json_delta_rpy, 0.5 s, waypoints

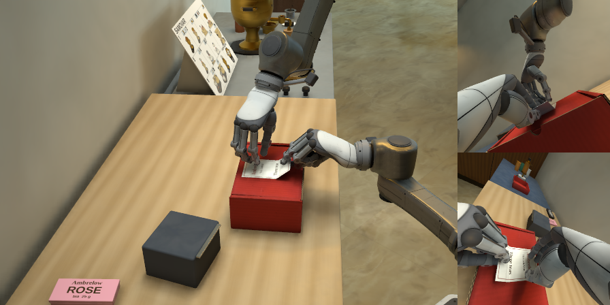R 676 3 896, 0 0 -100, 49 87 0, 23, tips 15 31 134, 25 70 136, 6 71 135, -11 71 132. L 610 15 884, 81 1 -59, -58 -11 -80, 0, tips 18 -45 133, 19 -57 134, 7 -48 68, -11 -46 60. Base. Camera 562 984 1493, 16 -84 -51, -99 -16 -4

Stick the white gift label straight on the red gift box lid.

{"right": {"position": {"x": -4.4, "y": -0.2, "z": -3.8}, "grip": 0.23, "thumb": {"thumb_x": -0.1, "thumb_y": 0.1, "thumb_z": 0.0}, "index": {"index_x": 0.0, "index_y": -0.1, "index_z": 0.0}, "middle": {"middle_x": 0.0, "middle_y": -0.1, "middle_z": 0.0}, "ring": {"ring_x": 0.0, "ring_y": 0.7, "ring_z": 0.0}}, "left": {"position": {"x": -0.7, "y": 0.8, "z": 0.1}, "grip": 0.01, "thumb": {"thumb_x": 0.0, "thumb_y": 1.0, "thumb_z": 0.0}, "index": {"index_x": -0.2, "index_y": -1.2, "index_z": 0.1}, "middle": {"middle_x": 0.0, "middle_y": 0.0, "middle_z": -0.1}, "ring": {"ring_x": 0.0, "ring_y": 0.4, "ring_z": 0.1}}, "base": {"forward": -0.1, "left": 0.0, "turn_left": 0.0}}
